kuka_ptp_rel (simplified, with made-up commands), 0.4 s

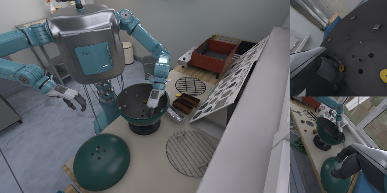R joints 105 54 -108 113 89 -35 3, 479 -139 1003, 6 8 -99, 54 84 10, 33, tips 15 23 124, 23 71 125, 7 71 125. L joints 51 34 -40 85 58 -67 -17, 582 201 908, 5 5 -100, -71 71 0, 28, tips 15 -26 124, 24 -68 125, 6 -69 125. Torso joints 325. Base. Camera 1033 8 1492, -69 23 -68, 37 93 -5

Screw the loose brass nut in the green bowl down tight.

R: PTP_REL {A1 0.03, A2 -0.01, A3 -0.01, A4 0.05, A5 -0.07, A6 -0.01, A7 0.10}
R: GRIP(32.8)
L: PTP_REL {A1 -5.91, A2 -8.24, A3 0.66, A4 9.70, A5 -38.93, A6 -15.92, A7 53.51}
L: GRIP(26.6)
L: SET_thumb({thumb_x -0.2, thumb_y -2.1, thumb_z 0.0})
L: SET_index({index_x -0.2, index_y -0.9, index_z 1.1})
L: SET_middle({middle_x 1.0, middle_y 1.9, middle_z 0.0})
